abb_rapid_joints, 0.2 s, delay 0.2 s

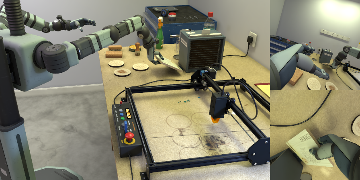R joints 99 14 74 21 73 1 132, 699 -358 87, 73 -51 -45, -37 26 -89, 5, tips 15 35 102, 19 52 105, 4 53 105, -10 53 102. L joints 118 45 34 94 -43 -14 -5, 573 91 240, -8 -98 -20, -93 14 -33, 81, tips 13 10 103, 18 -89 104, 3 -89 105, -11 -90 102. Torso joints 691. Camera -631 -1115 696, 72 51 -47, 58 -81 0
T_ROB_R: MoveAbsJ [99.0,14.4,73.7,20.8,73.3,1.2,132.0], vmax, fine, tool0;
T_ROB_R: g_MoveTo 4.9;
T_ROB_R: Set_thumb [14.8,35.0,101.7];
T_ROB_R: Set_index [19.2,52.4,105.1];
T_ROB_R: Set_middle [4.0,52.5,104.9];
T_ROB_R: Set_ring [-9.8,52.8,102.4];
T_ROB_L: MoveAbsJ [117.7,45.3,34.0,94.4,-43.5,-13.7,-4.7], vmax, fine, tool0;
T_ROB_L: g_MoveTo 80.6;
T_ROB_L: Set_thumb [12.6,10.3,103.3];
T_ROB_L: Set_index [17.8,-89.0,104.3];
T_ROB_L: Set_middle [3.3,-89.5,105.3];
T_ROB_L: Set_ring [-10.6,-90.1,102.1];
Set_torso [690.7];

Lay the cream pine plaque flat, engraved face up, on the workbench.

T_ROB_R: MoveAbsJ [101.1,7.9,34.6,23.4,60.6,-31.3,156.2], vmax, fine, tool0;
T_ROB_R: g_MoveTo 0.0;
T_ROB_R: Set_thumb [16.5,56.1,90.5];
T_ROB_R: Set_index [17.3,36.1,98.8];
T_ROB_R: Set_middle [4.1,44.6,101.2];
T_ROB_R: Set_ring [-9.7,51.3,102.0];
T_ROB_L: MoveAbsJ [117.6,45.3,34.0,94.3,-43.6,-13.8,-4.7], vmax, fine, tool0;
